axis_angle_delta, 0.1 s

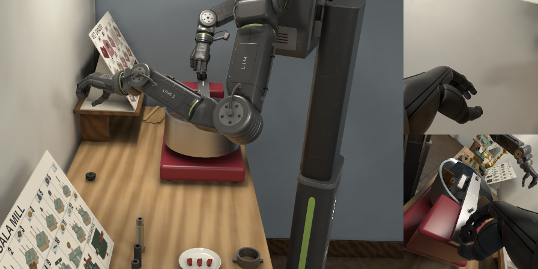R 383 -225 245, 0 -2 -100, -19 98 -2, 35, tips 12 15 104, 19 63 105, 4 62 105, -8 33 52, -18 34 46. L 501 309 303, 57 0 -82, -82 0 -57, 22, tips 12 -22 104, 18 -57 106, 3 -57 106, -11 -58 102, -23 -59 92. Base. Camera -277 1420 795, 34 -85 -40, -92 -39 5

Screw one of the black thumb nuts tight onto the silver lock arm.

right position: 0.1 0.2 0.2; rotation: 0.07 0.05 1.00 12.5; gripper: 2.9; thumb: 0.1 0.2 0.0; index: 0.1 0.0 0.0; middle: 0.1 -0.1 0.0; ring: 0.0 0.0 0.4; little: 0.1 -0.1 0.4
left position: 0.0 0.0 0.0; index: 0.0 0.0 0.0; middle: 0.0 0.0 0.0; little: -0.1 0.0 0.0
base: 0.0 0.0 0.0
